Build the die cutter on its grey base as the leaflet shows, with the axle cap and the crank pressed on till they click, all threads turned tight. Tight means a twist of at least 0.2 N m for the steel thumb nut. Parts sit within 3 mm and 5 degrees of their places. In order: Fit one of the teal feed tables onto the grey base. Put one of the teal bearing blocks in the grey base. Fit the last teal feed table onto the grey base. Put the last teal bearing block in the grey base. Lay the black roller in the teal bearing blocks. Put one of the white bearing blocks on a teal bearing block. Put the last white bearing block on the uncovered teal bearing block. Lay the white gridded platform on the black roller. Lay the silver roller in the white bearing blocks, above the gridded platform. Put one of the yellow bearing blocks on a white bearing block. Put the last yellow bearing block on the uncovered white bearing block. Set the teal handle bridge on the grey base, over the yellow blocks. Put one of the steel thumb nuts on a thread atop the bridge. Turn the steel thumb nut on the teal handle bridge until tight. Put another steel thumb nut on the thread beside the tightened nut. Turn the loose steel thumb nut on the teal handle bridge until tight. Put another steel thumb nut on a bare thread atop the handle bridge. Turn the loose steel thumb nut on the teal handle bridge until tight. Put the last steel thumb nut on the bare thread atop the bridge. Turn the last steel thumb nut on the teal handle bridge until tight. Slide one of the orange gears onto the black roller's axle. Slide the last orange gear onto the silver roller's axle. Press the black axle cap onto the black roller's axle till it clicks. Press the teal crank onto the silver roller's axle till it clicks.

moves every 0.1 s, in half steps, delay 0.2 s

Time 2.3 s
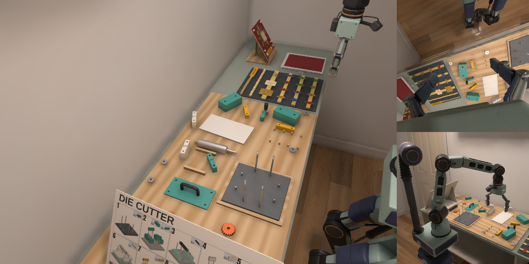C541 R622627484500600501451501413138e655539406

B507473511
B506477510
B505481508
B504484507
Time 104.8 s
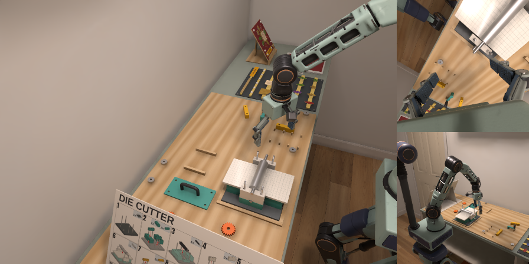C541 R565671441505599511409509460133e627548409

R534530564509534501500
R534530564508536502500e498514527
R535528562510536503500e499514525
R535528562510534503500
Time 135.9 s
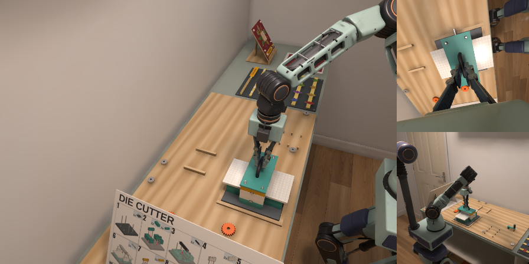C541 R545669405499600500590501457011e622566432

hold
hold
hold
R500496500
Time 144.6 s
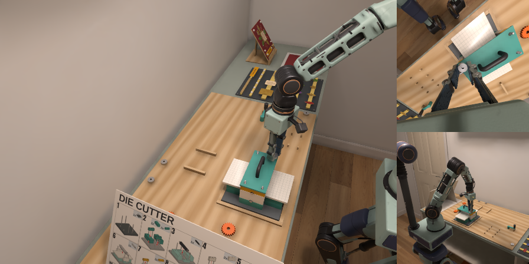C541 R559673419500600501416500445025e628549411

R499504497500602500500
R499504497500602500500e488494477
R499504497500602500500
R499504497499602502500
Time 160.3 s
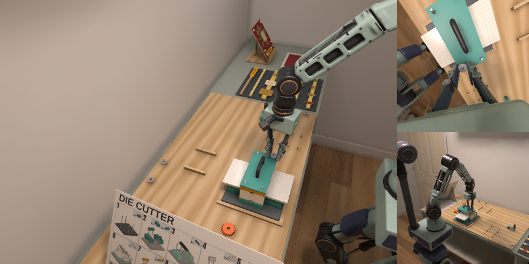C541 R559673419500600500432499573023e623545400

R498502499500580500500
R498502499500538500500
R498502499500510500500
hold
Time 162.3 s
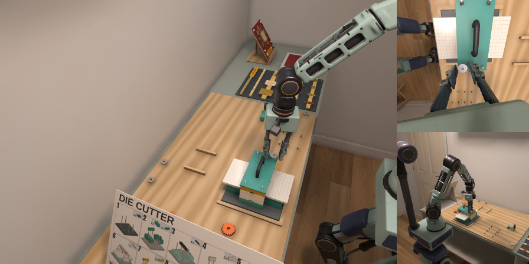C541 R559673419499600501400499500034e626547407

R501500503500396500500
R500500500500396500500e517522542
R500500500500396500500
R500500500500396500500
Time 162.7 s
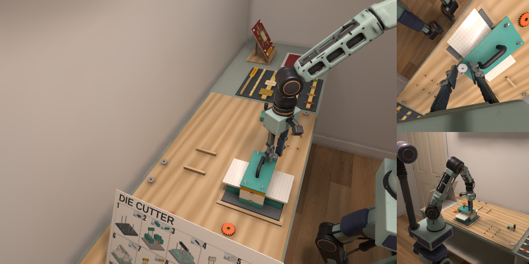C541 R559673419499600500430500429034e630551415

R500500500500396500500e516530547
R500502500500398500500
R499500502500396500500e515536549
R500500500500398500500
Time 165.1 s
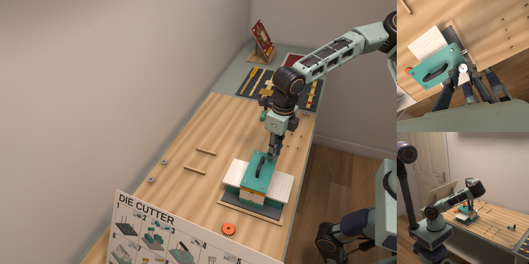C541 R559673419499600500565501576023e640584449

R500500500500564500500e497472485
R500500500500594500500
R501500498500602500500e495460474
R499500497500604500500
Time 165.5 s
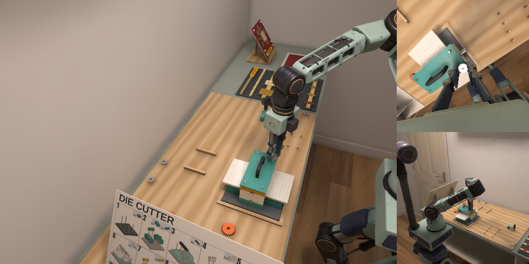C541 R559673419499600500586501552023e640579446

R499500497500604500500
R498500499500602500500e490458466
R498500499500602500500
R498500499500604500500
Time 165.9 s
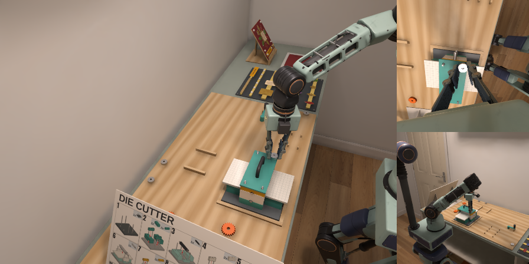C541 R559673419499600500597501476023e638569439

R498500499500604500500e487462460
R498500499500604500500
R498500499500604500500
R498500499500602500500e483466458
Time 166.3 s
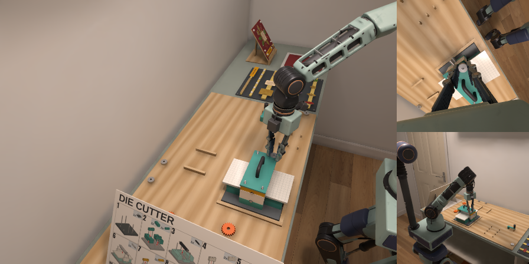C541 R559673419499600501552501415023e635560430

R498500499500604500500
R498500499500602500500
R498500499500602500500e483476458
R498500499500604500500
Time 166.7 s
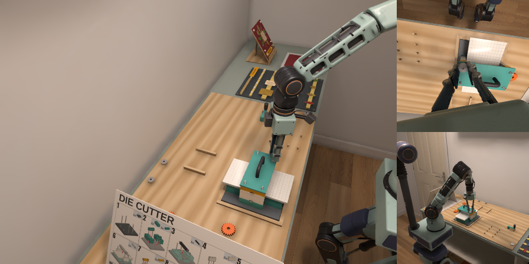C541 R559673419500600501477500403023e632553420

R498502499500604500500
R498502499500602500500e485484466
R498502499500604500500
R498502499500604500500
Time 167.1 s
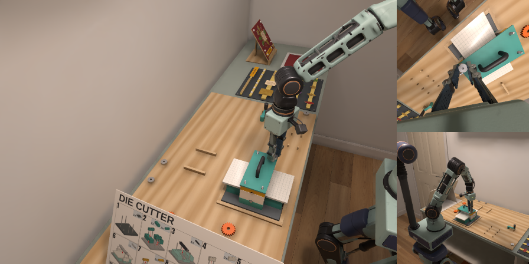C541 R559673419500600500415500448023e628549411

R498502499500604500500
R500502500500602500500e489490475
R500502500500604500500
R500502500500604500500
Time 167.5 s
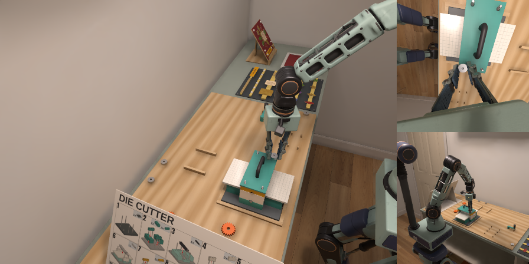C541 R559673419500600500403500523023e625546404

R500502500500604500500e492494479
R500502500500602500500
R500502500500602500500
R500502500500580500500
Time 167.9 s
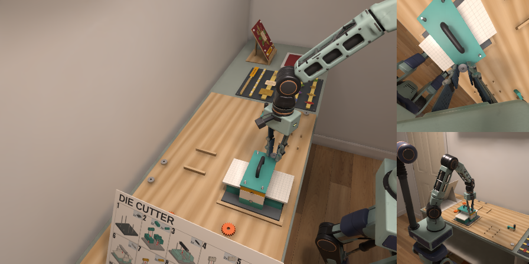C541 R559673419500600500447500585023e622545399

R501502498500540500500
hold
hold
R501502498500498500511
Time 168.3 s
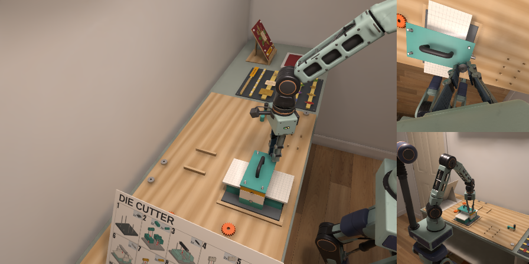C541 R559673419499600500491500600023e621544397

hold
hold
hold
R499498502500492500500
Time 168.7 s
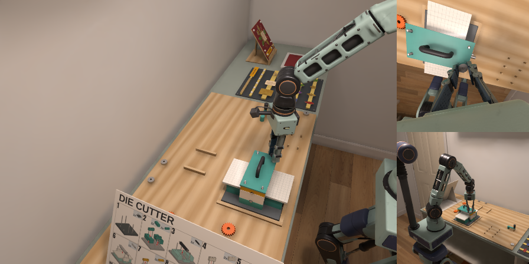C541 R559673419500600500491500600035e621545397

R499498502500456500500e506502513
R500500500500418500500
R500502500500400500500
R500500500500396500500e512506523
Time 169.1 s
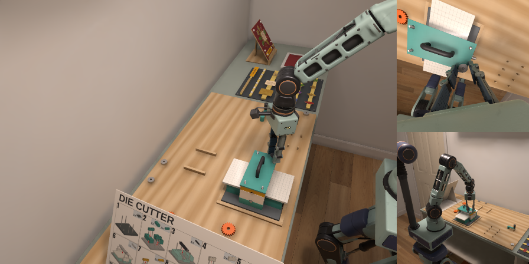C541 R559673419500600500469500595034e622545399

R500500500500396500500
R500500500500396500500
R500500500500396500500e513508529
R500500500500398500500
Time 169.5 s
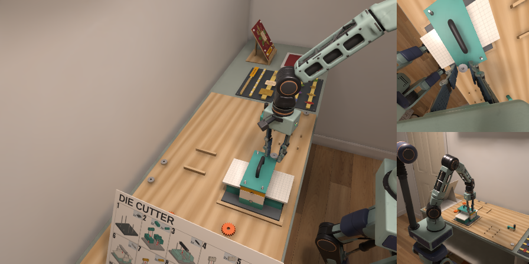C541 R559673419500600500411500545034e624546404

R502500501500398500500
R500500500500396500500e516514535
R500500500500396500500
R500500500500396500500
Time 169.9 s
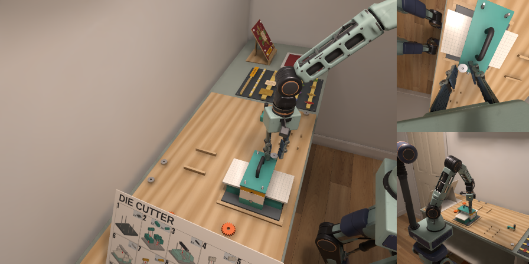C541 R559673419500600501405500470034e628548410

R498500499500398500500e519522543
R500500500500396500500
R501500503500396500500
R500500500500398500500e516530547
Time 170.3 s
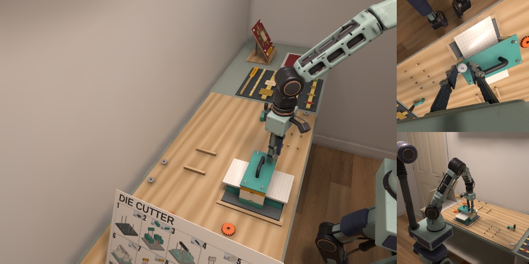C541 R559673419499600501455500411035e632553419

R498500499500398500500
R500500500500396500500
R500500500500396500500e515540546
R500500500500396500500
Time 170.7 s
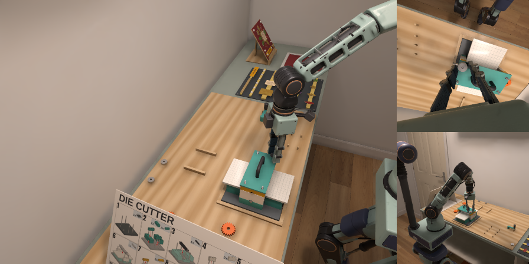C541 R559673419499600500531501405035e635560429

R500500500500396500500e511546544
R500500500501396498500
R500502500500396500500
R500502500500398500500e508544537
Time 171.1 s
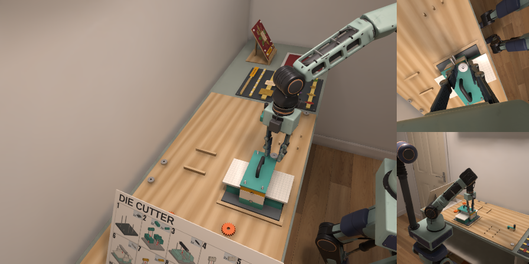C541 R559673419499600500589500455034e638569438

R500500500502396501500
R500500500502396501500e505546531
R500500500500398500500
R500500500500404500500
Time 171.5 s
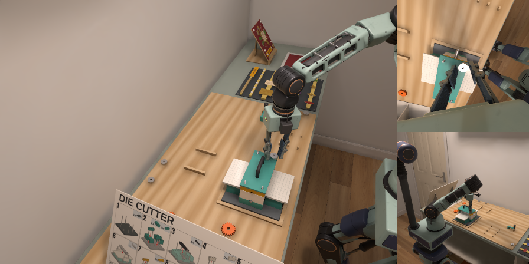C541 R559673419499600500595501532034e639579446

R500500500500440500500
hold
hold
R500500500500500500466
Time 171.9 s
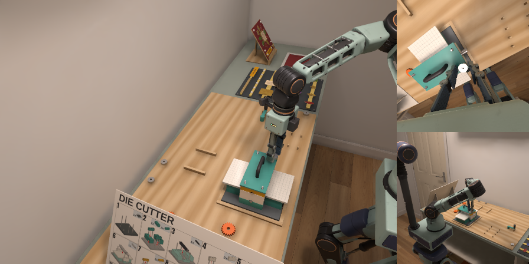C541 R559673419499600500564500577034e640584449

hold
hold
hold
hold
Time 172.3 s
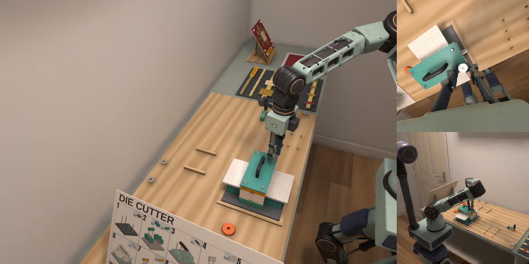C541 R559673419499600500564500577024e640584449

hold
R500500500500508500500
R500500500500544500500e498486492
R500500500500582500500
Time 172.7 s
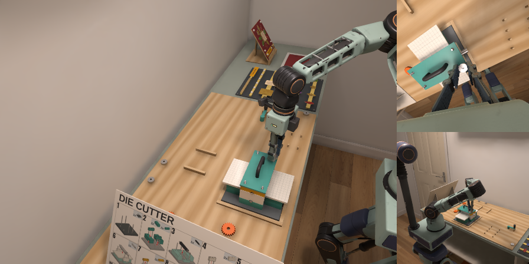C541 R559673419499600500564500577023e640584449

R500500500500600500500e494462475
R498500499500606500500
R498500499500604500500
R498500499500604500500e492456467
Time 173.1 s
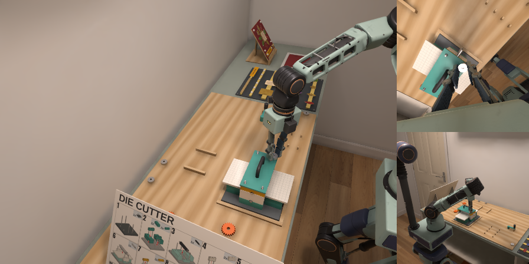C541 R559673419499600500597501526023e639576444

R498500499500604500500
R498500499500604500500
R498500499500604500500e488460461
R498500499500606500500
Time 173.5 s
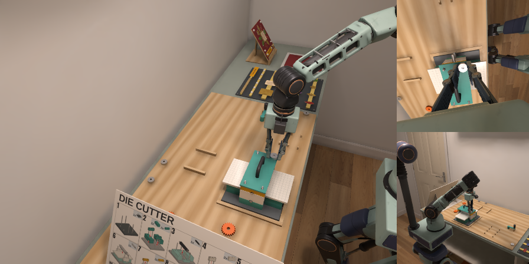C541 R559673419499600501587501450023e637566436

R498500499500606500500
R498502499500604500500e486466457
R498502499500604500500
R498502499500602500500
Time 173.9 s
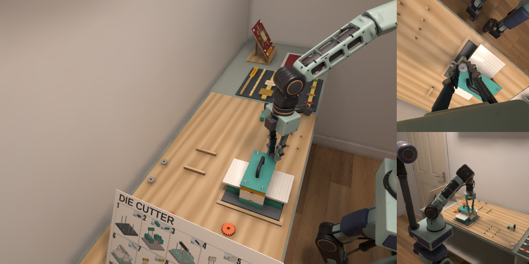C541 R559673419500600501524501403023e634558426

R498502499500604500500e483472458
R498502499500604500500
R498502499500604500500
R498502499500604500500e485482463
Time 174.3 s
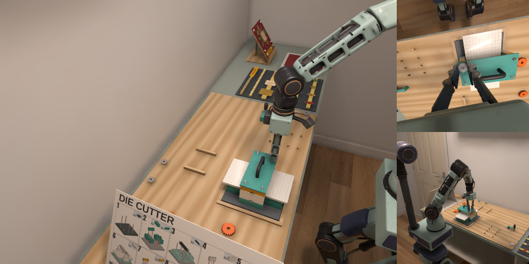C541 R559673419500600500449500414023e630551416

R498502499500604500500
R498502499500598500500
R498502499500560500500
R498502499500522500500
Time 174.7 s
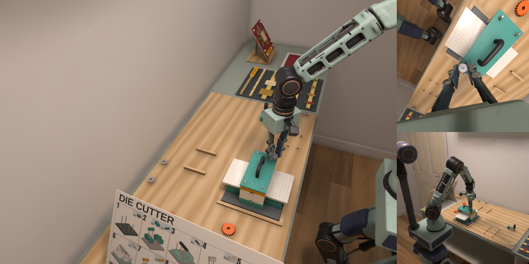C541 R559673419500600500403500475023e627548408

hold
hold
R498502499500540500500
R498502499500582500500e492494482
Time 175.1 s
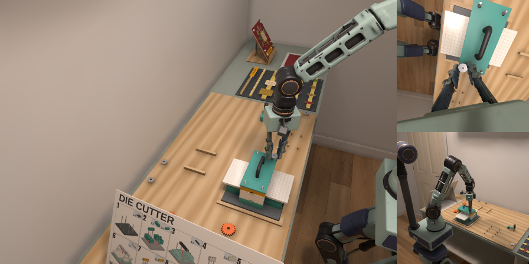C541 R559673419500600500400500493023e626547407

R498502499500592500500
R500502500500584500500
R500502500500578500500
R500502500500570500500
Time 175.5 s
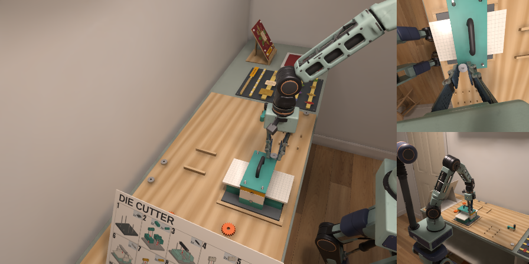C541 R559673419500600500411500545023e624546402

R500502500500544500500
hold
hold
R500500500500502500510
